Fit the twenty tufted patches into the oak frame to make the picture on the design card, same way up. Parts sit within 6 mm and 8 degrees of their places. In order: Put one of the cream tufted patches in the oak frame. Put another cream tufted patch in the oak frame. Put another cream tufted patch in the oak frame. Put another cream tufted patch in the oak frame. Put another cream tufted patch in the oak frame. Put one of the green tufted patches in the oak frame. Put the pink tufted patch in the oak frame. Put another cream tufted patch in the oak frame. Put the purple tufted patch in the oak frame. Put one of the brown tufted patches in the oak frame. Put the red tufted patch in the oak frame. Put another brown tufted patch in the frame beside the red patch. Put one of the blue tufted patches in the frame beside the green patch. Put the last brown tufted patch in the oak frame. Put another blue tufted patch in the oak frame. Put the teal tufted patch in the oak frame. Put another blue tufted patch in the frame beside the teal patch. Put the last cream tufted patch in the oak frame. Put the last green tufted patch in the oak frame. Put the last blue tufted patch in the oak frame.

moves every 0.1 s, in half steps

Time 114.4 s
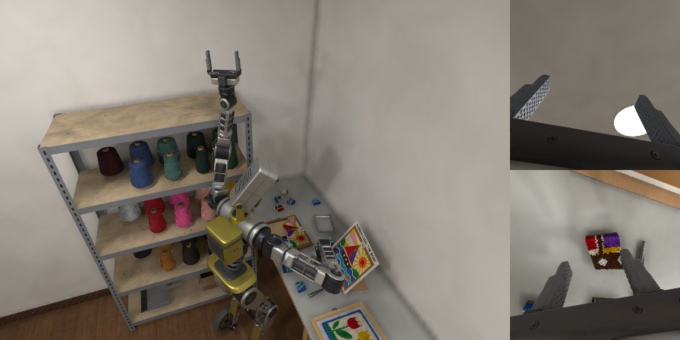C535 R584857508500600500558500418063e578777441 L468576562497400491403501523110e456700579

R511524473500496500500
R504514489
hold
R502500500
hold
R500502500500500500497
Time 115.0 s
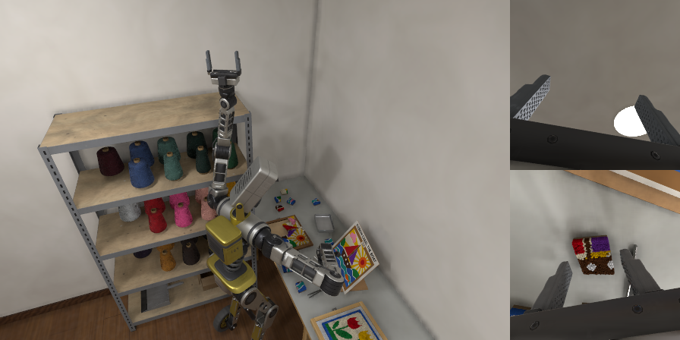C535 R585860506500600500559500419063e576777439 L468576562497400491403501523110e456700579

R500510502
R498518502498500498500
R498518500
R498512500
R500506500
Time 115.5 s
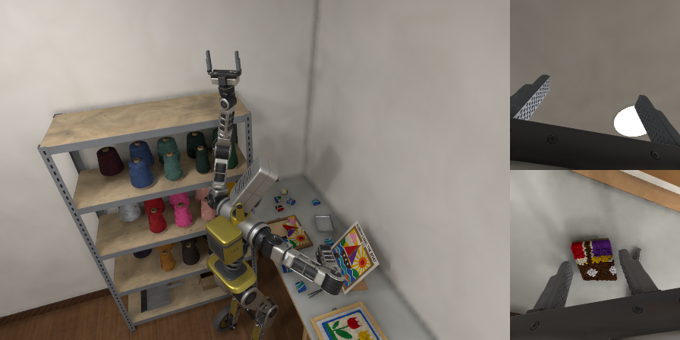C535 R584863506500600499559499419060e577779441 L468576562497400491403501523110e456700579

hold
hold
R500500500500500500482
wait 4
R500500500500500500496
hold
hold
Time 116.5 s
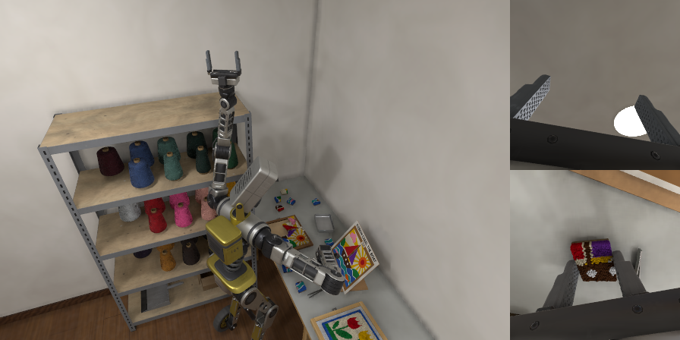C535 R584863506500600499559499419045e577779441 L468576562497400491403501523110e456700579

R500470500
R498442502502500502500
R492442514502502502500
R481454530500504500500
R467464561498504500500e536500550
